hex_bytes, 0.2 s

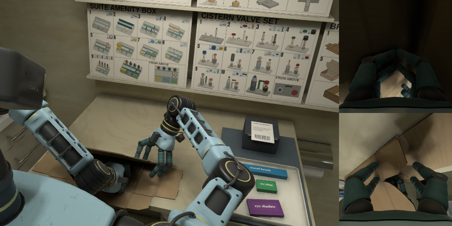R -52 650 684, -45 86 -24, 60 9 -79, 70, tips 19 -43 131, 19 43 131, -19 43 131, -19 -46 130. L -138 675 651, 17 71 69, 17 -71 69, 0, tips 19 9 130, 19 -4 128, -19 -4 128, -19 9 131. Base. Camera 690, 1 55 84, 100 -2 0

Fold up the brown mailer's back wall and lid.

7FA82E81F78D9047565DF800800800800800800800800800800800800800800800800800800FFF800800800800800800800800800800800800800800800
